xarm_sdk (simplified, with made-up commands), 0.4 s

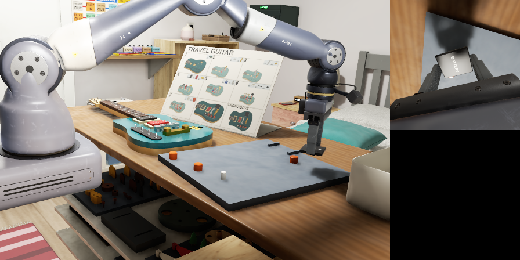R 636 -299 80, -1 -1 -100, -92 -39 1, 61. Base. Camera -177 -809 354, 62 74 -26, 78 -63 4
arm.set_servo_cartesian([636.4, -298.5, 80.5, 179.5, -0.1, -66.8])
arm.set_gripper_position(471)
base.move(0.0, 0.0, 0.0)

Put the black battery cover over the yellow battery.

arm.set_servo_cartesian([626.0, -214.6, 99.3, 179.7, 0.4, -34.5])
arm.set_gripper_position(421)
base.move(0.0, 0.2, 0.0)
